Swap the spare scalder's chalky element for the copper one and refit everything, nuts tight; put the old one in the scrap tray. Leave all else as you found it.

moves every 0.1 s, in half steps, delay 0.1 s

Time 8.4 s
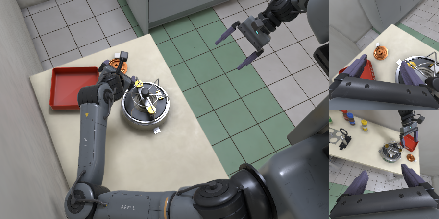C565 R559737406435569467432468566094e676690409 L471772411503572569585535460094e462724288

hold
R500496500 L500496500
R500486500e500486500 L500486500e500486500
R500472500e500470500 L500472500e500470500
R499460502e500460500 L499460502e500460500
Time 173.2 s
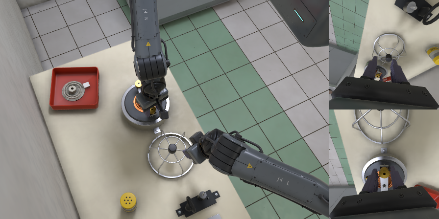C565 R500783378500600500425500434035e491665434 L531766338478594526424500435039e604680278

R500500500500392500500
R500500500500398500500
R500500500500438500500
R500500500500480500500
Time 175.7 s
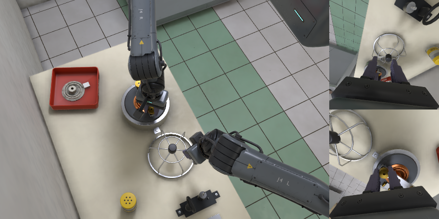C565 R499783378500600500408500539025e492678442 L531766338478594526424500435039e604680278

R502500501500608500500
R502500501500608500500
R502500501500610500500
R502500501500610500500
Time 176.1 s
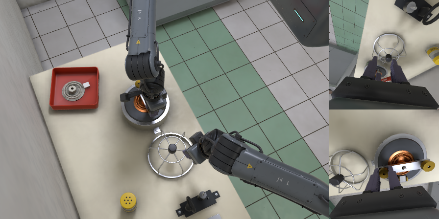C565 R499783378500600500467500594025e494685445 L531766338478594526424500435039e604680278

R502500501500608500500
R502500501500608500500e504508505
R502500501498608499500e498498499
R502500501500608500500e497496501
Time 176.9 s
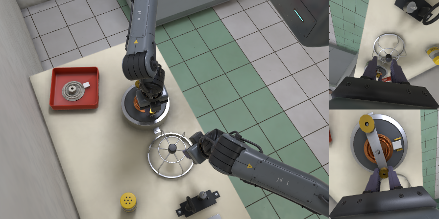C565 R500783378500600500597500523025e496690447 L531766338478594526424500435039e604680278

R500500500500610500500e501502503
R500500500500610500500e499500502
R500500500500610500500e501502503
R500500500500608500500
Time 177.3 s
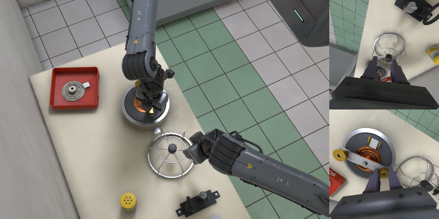C565 R500783378500600500582500443025e496690447 L531766338478594526424500435039e604680278

R500500500500608500500
R500500500500602500510
R500500500500564500500
hold
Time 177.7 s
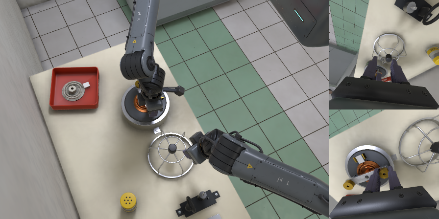C565 R500783378500600500515500401025e499694448 L531766338478594526424500435039e604680278

R500500500500502500500
R500500500500492500500
R500500500500454500500e489484495
R500500500500412500500
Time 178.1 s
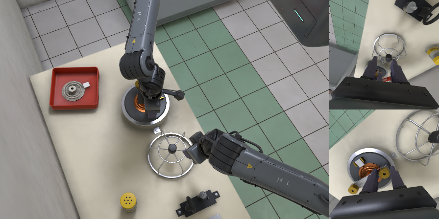C565 R500783378500600500508500400035e499695449 L531766338478594526424500435039e604680278

R498498499500394500500
R500500500500390500500
R500500500500390500500e486470492
R500500500500392500500
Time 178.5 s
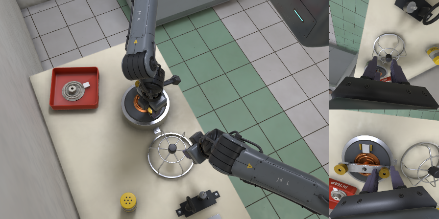C565 R500783378500600500573500432035e496690447 L531766338478594526424500435039e604680278

R501500498500392500500
R502500501500390500500e487470487
R500498500500390500500
R498498499500392500500
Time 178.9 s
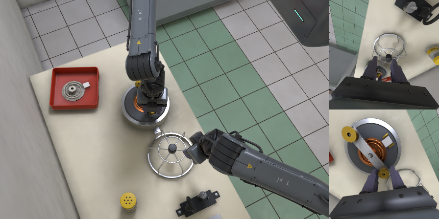C565 R500783378500600500600500509035e494683444 L531766338478594526424500435039e604680278

R500500500500392500500
R500500500500392500500e493464481
R500500500500390500500
R500500500500390500500
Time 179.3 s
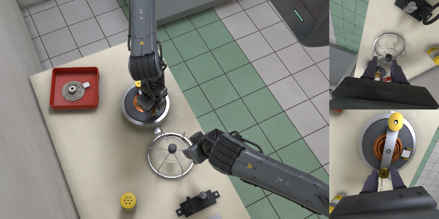C565 R500783378500600500560500580035e492676441 L531766338478594526424500435039e604680278

R501500503500392500500
R500500500500392500500e497462475 L500500500
R498500499500392500500
R500498500500390500500e501480484
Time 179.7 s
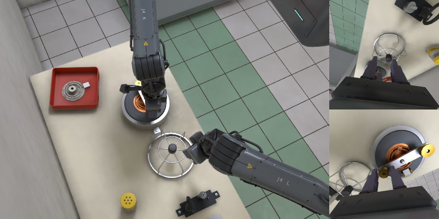C565 R500783378500600500481500598035e491668436 L531766338478594526424500435039e604680278

R502498501500390500500e500496496
R500500500500392500500e500498500
R500500500500392500500e500500500
R498500499500390500500e500500500
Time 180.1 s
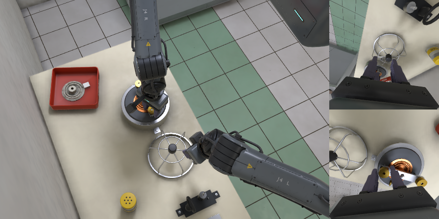C565 R500783378500600500414500551035e491665434 L531766338478594526424500435039e604680278

R500500500500390500500e500500500
R500500500500392500500e500504504
R500500500500392500500e500502500
R500500500500390500500e500500500
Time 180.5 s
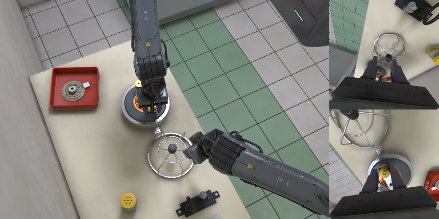C565 R500783378500600500404500471035e491666435 L531766338478594526424500435039e604680278

R500500500500390500500e500500500
R500500500500392500500
R500500500500392500500
R501500498500398500500
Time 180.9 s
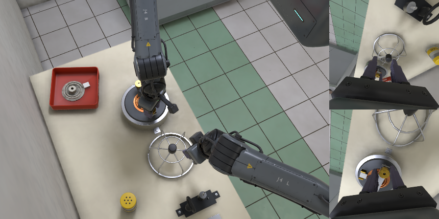C565 R500783379500600500458500409035e491664433 L531766338478594526424500435039e604680278

R500500500500438500500
R500500500500478500500
hold
R500500500500502500465
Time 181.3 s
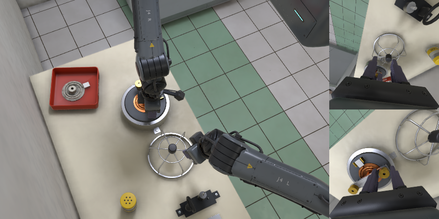C565 R500783378500600500506500400035e492660430 L531766338478594526424500435039e604680278

hold
hold
hold
hold
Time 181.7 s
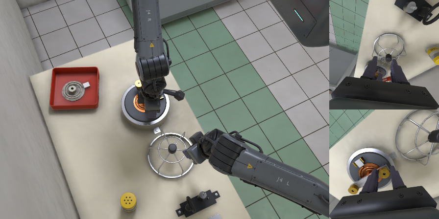C565 R499783378500600500505500400031e492660430 L531766338478594526424500435039e604680278

hold
hold
hold
R502500501500544500500
R502500501500590500500
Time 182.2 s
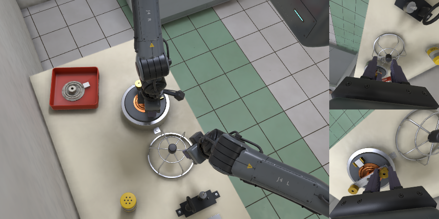C565 R500783378500600500501500400025e492660430 L531766338478594526424500435039e604680278

R502500501500604500500
R500500500500604500500
R500500500498606499500
R500500500498606499500
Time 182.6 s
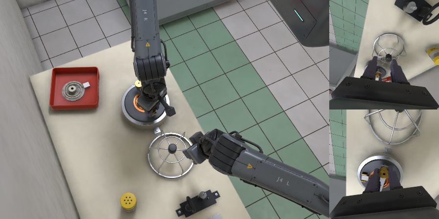C565 R500783378500600500430500429025e491667435 L531766338478594526424500435039e604680278

R500500500500606500500
R500500500500606500500
R500500500500606500500
R500500500500606500500
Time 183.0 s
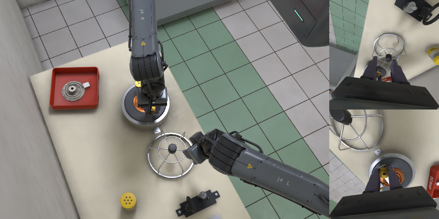C565 R500783378500600500400500503025e491674440 L531766338478594526424500435039e604680278

R500500500500606500500
R500500500500606500500
R500500500500604500500
R500500500500604500500
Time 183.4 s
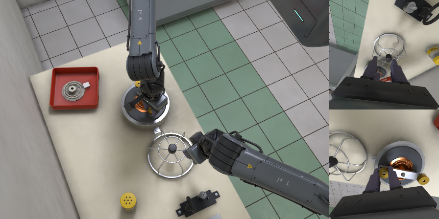C565 R500783378500600500433500574025e493682444 L531766338478594526424500435039e604680278

R500500500500606500500
R500500500500606500500
R500500500500604500500
R500500500500604500500e504510505
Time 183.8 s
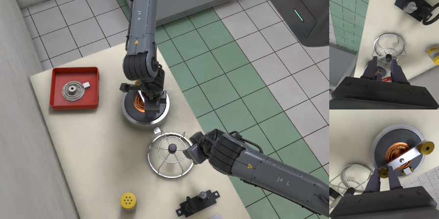C565 R500783378500600500507500600025e496688446 L531766338478594526424500435039e604680278

R500500500500606500500
R500500500500606500500e501502503
R500500500500606500500e500498500
R500500500500606500500e500498500
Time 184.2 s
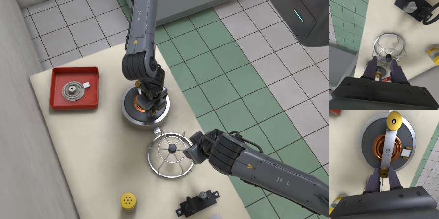C565 R500783378500600500577500563025e497690447 L531766338478594526424500435039e604680278

R500500500500606500500e498496499
R500500500500604500500e500500500
R500500500500604500500e498498499
R500500500500606500500e500500500
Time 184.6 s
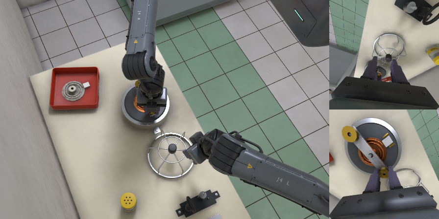C565 R500783378500600500599500489025e497690447 L531766338478594526424500435039e604680278

R500500500500608500500e500502500
R500500500500610500500
R500500500500610500500
R502500501500604500500e513520506
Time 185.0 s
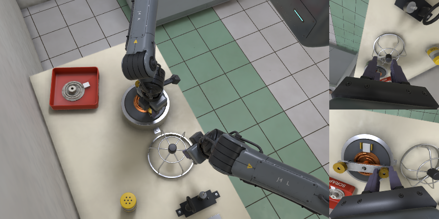C565 R500783378500600500561500421028e497691448 L531766338478594526424500435039e604680278

R500500500500564500500
R500500500500522500500
hold
hold
